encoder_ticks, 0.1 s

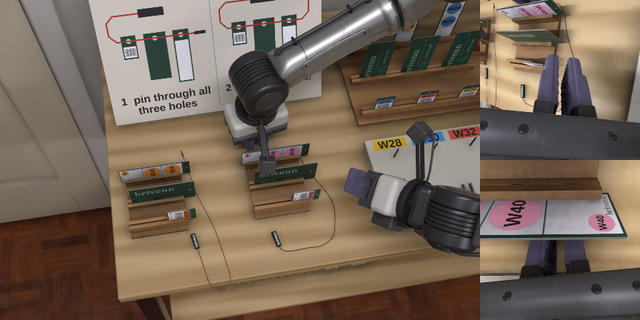R joints 11 -10 -18 57 -6 -71 94, 415 -50 12, 0 0 -100, 96 30 0, 12. L joints -24 18 -29 98 41 -20 85, 263 75 88, 55 -60 -59, -78 -11 -62, 8. Torso joints 668. Base. Camera 475 443 884, -3 -46 -89, -100 4 2
2173,1937,1846,2700,1979,1241,3120,12,1777,2248,1719,3167,2512,1818,3015,8,668,0,0,2048

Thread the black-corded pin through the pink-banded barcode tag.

2173,1937,1846,2699,1979,1242,3119,0,1777,2248,1720,3168,2511,1818,3015,9,668,0,0,2048
